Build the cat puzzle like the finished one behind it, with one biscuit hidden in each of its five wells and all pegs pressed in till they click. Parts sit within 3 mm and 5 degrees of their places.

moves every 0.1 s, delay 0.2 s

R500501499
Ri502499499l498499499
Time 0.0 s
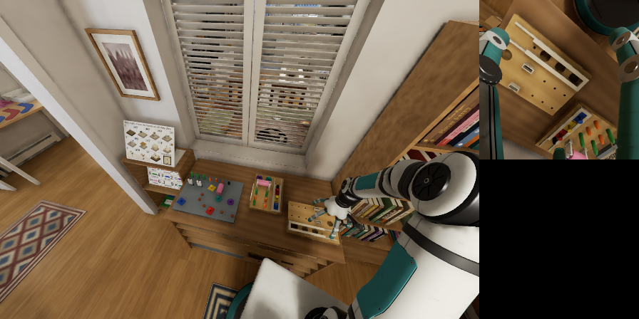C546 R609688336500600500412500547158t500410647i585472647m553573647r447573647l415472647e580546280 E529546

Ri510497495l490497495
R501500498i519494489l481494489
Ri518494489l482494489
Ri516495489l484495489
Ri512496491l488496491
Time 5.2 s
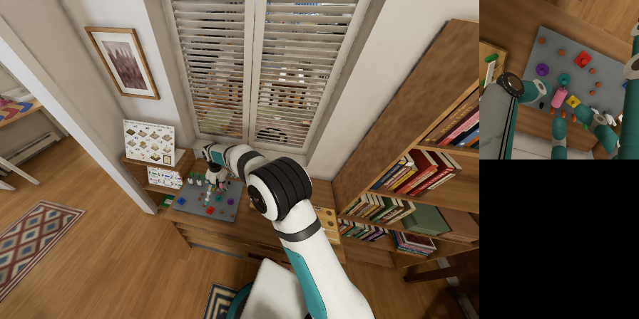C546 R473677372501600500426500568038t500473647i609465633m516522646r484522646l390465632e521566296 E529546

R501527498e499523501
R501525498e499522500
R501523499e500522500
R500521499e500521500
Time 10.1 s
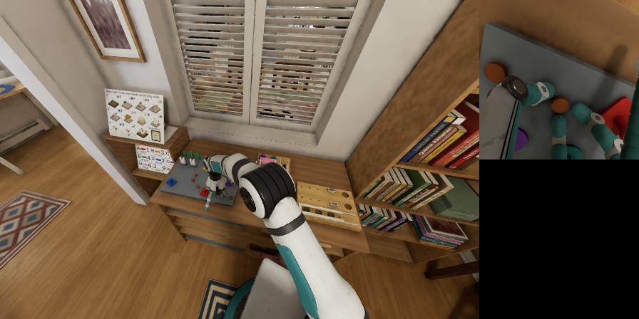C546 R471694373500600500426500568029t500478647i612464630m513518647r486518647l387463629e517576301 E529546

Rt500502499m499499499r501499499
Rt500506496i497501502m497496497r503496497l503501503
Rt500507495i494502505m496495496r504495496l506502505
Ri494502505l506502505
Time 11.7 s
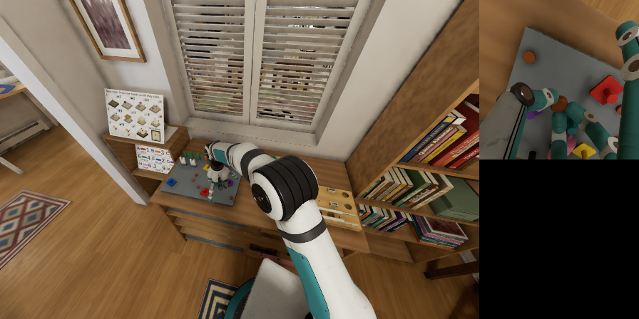C546 R477671372500600501425499566015t500485646i591471644m509513646r491513646l409470644e523564295 E529546

R553488487500495499500
R555497487500494499500
R555505487500494500500
R555510487500494500500
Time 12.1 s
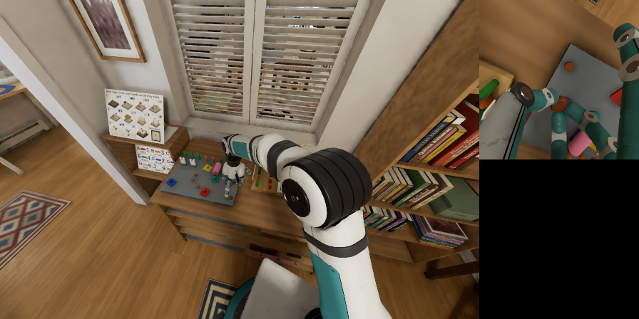C546 R494662368500600500421499561015t500485646i590471645m509513646r491513646l410471645e534552287 E529546

R555512487500494499500
R555512487500494499500
R555512487500495499500
R555512487500495499500
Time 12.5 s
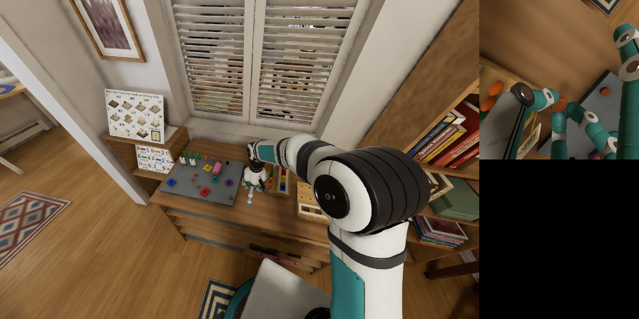C546 R521666363500600500415499553015t500485646i590471645m509513646r491513646l410471645e544546283 E529546

R554512487500494500500
R554512487500494500500
R555512487500494499500
R555512487500494499500
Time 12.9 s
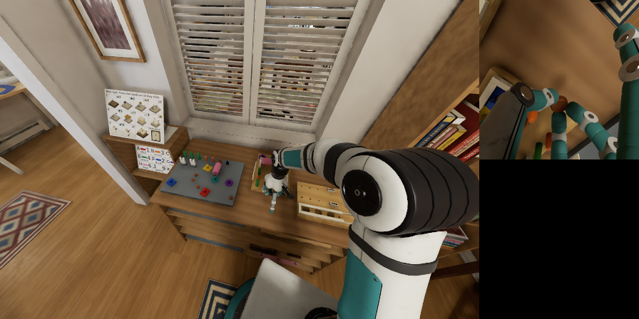C546 R542670359499600500411499546015t500485646i590471645m509513646r491513646l410471645e552543281 E529546

R554512486500494499500
R554512486500495499500
R554513487500495499500
R551513488500495500500
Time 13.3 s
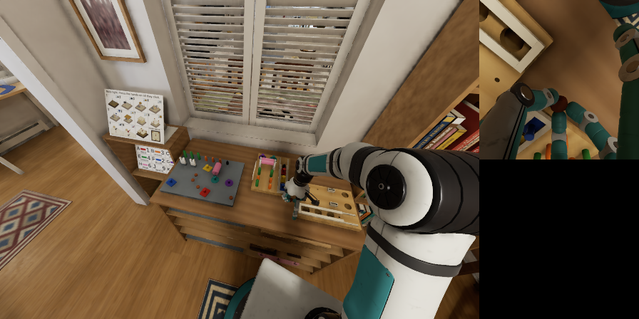C546 R568676353500600500407500537015t500485646i590471645m509513646r491513646l410471645e561543280 E529546

R537514491500496500500
R522513494500497499500
R509508497
hold
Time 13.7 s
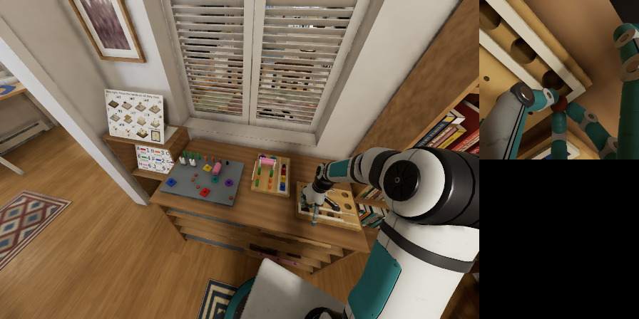C546 R587682349499600500405499531015t500485646i590471645m509513646r491513646l410471645e569545282 E529546

hold
Rt500505497i499500500r502497498
R500502499
R500508500
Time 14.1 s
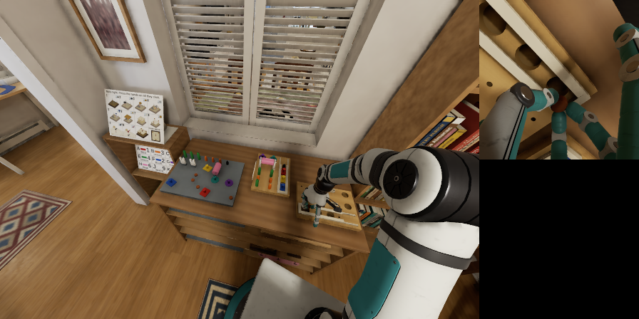C546 R588683349500600500405500530015t500485646i590471645m509513646r491513646l410471645e571546283 E529546

R500514501
R500516501
R501514500t500504498m498496498r502497499
R501508499t500501499m499499499r501499499
